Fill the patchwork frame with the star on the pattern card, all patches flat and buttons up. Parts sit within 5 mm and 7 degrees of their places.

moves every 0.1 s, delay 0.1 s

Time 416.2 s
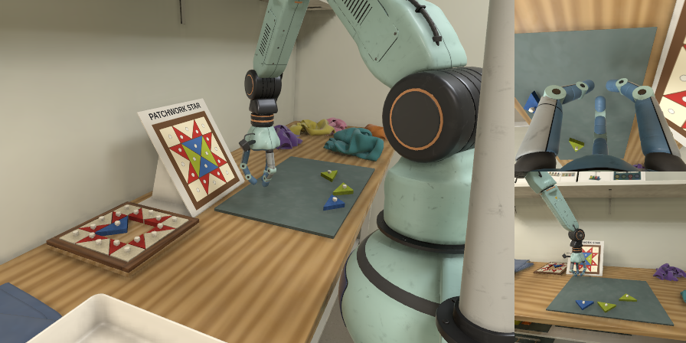C519 R507584483499600499452500588022t500481647i516509647m484510646e528455429

R543500548501517499500
R543500547501517499500
R542500547501516499500
R543500547501516499500
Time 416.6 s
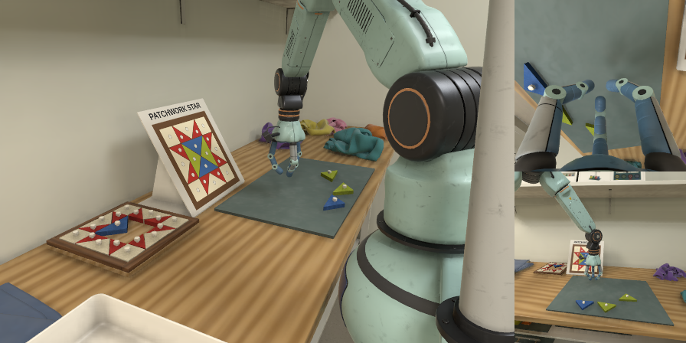C519 R526584503500600500476500597022t500481647i516509647m484510646e537461440

R544501546500516500500
R545501546500516500500
R546500545501516500500
R544501540501515499500
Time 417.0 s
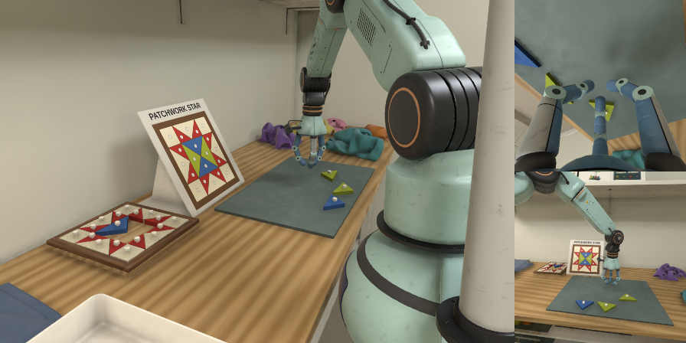C519 R546584523499600499500501600022t500481647i516509647m484510646e548470451

R540503534501514499500
R531506525501511500500
R520511516501507500500
R511511508
